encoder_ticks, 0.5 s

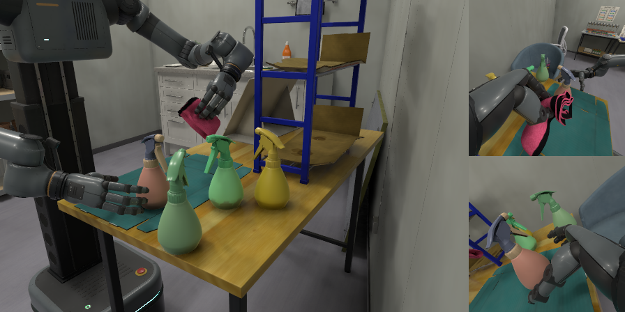R joints -5 37 -25 98 108 -21 -3, 499 -116 75, 10 93 -34, 99 -11 -1, 96, tips 17 -21 117, 30 114 119, 6 115 120, -19 115 116. L joints 20 51 -22 105 97 -67 -1, 504 141 219, -43 -47 -77, -75 67 1, 6, tips 12 -27 123, 24 -48 124, 6 -50 126, -12 -46 120. Torso joints 728. Base. Camera 1148 -535 413, -58 75 -34, 79 61 -1
1996,2472,1767,3163,3276,1808,2010,96,17,-21,117,30,114,119,6,115,120,-19,115,116,2274,2630,1799,3245,3149,1281,2039,6,12,-27,123,24,-48,124,6,-50,126,-12,-46,120,728,0,0,2048

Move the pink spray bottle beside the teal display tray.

2026,2415,1728,3114,3248,1833,1996,96,17,-20,118,30,113,120,6,114,121,-18,115,116,2274,2630,1799,3246,3149,1281,2039,0,21,-63,108,22,-27,113,6,-37,118,-12,-44,119,728,0,0,2048
